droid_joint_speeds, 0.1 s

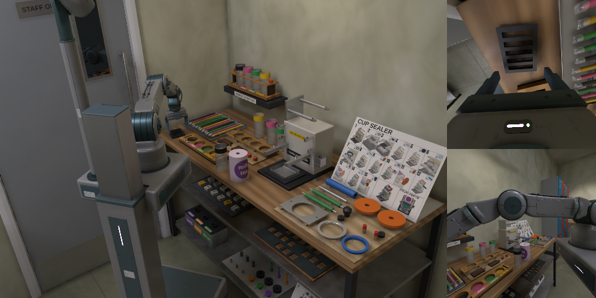R joints -20 78 -5 43 5 60 -26, 723 219 807, -1 -1 -100, 68 -73 1, 96. Torso joints 588. Base. Camera -1213 -848 1785, 82 34 -46, 35 -94 -7

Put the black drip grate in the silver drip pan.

[-0.01, 0.03, 0.00, -0.07, 0.00, 0.04, 0.02, 0.13, 0.000, 0.000, 0.000, 0.00]
